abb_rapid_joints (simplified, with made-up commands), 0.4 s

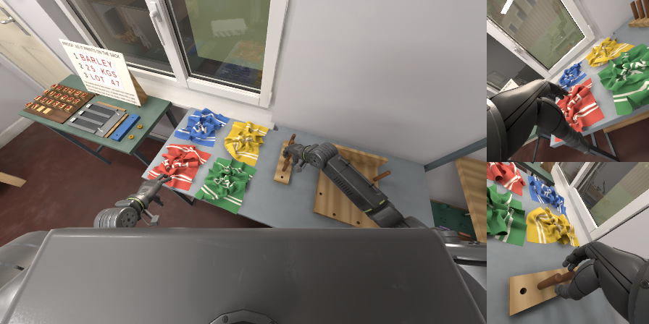R joints 8 41 -31 105 34 -53 9, 463 -203 132, 0 0 -100, 90 44 0, 33, tips 12 16 104, 20 62 106, 5 62 105, -8 34 55, -18 32 50. L joints -44 17 18 132 35 -42 -14, 307 297 167, 21 -3 -98, -97 13 -21, 81, tips 13 11 103, 20 -89 104, 5 -90 105, -8 -33 56, -18 -33 50. Torso joints 851. Base. Head 0 62. Camera 116 0 762, 47 0 -88, 0 -100 0
T_ROB_R: MoveAbsJ [7.7,41.1,-30.8,105.4,33.7,-52.6,8.7], v10, fine, tool0;
T_ROB_R: g_MoveTo 33.3;
T_ROB_R: Set_thumb [12.0,16.2,104.4];
T_ROB_R: Set_index [19.7,62.2,105.8];
T_ROB_R: Set_middle [5.1,62.2,105.1];
T_ROB_R: Set_ring [-8.4,33.6,55.0];
T_ROB_R: Set_little [-18.1,32.4,49.6];
T_ROB_L: MoveAbsJ [-44.2,16.7,18.1,131.8,35.1,-42.5,-14.3], v10, fine, tool0;
T_ROB_L: g_MoveTo 80.6;
T_ROB_L: Set_thumb [12.7,10.6,103.2];
T_ROB_L: Set_index [19.7,-89.0,104.3];
T_ROB_L: Set_middle [5.5,-89.5,105.2];
T_ROB_L: Set_ring [-8.2,-33.4,55.9];
T_ROB_L: Set_little [-17.7,-32.7,49.8];
Set_torso [851.1];
Set_base [0.0,0.0,0.0];
Set_head [0.0,61.9];

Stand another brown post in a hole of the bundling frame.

T_ROB_R: MoveAbsJ [7.3,38.8,-32.3,99.5,32.6,-47.9,6.6], v100, fine, tool0;
T_ROB_R: g_MoveTo 33.8;
T_ROB_R: Set_thumb [12.1,16.3,104.4];
T_ROB_R: Set_middle [5.1,62.2,105.0];
T_ROB_R: Set_ring [-8.4,33.6,55.1];
T_ROB_R: Set_little [-17.5,32.6,48.9];
T_ROB_L: Set_thumb [12.6,10.4,103.3];
T_ROB_L: Set_index [19.2,-89.0,104.2];
T_ROB_L: Set_middle [5.5,-89.5,105.3];
T_ROB_L: Set_ring [-8.3,-33.4,55.7];
T_ROB_L: Set_little [-17.6,-32.7,49.8];
Set_base [0.0,0.2,0.0];
